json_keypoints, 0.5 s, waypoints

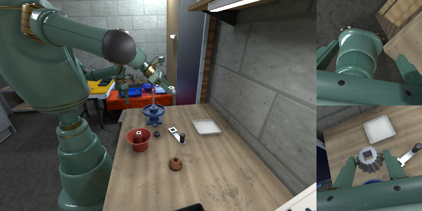R 476 -374 207, 57 -45 -69, -62 -78 0, 52. L 348 -22 55, 0 0 -100, 0 -100 0, 110. Base. Camera 46 -913 473, 49 74 -46, 83 -56 -3
{"right": {"points": [408.1, -320.6, 290.0, 498.5, -346.1, 207.0, 453.3, -402.8, 206.9]}, "left": {"points": [347.8, -22.0, 174.8, 347.6, -86.9, 54.8, 347.6, 43.1, 54.9]}, "base": [0.0, 0.0, 0.000]}

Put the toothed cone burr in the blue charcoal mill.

{"right": {"points": [343.9, -252.0, 318.2, 430.9, -284.7, 237.0, 394.6, -329.9, 237.0]}, "left": {"points": [347.5, -21.8, 176.0, 347.5, -86.8, 56.0, 347.5, 43.2, 56.0]}, "base": [-0.1, -0.4, 0.000]}
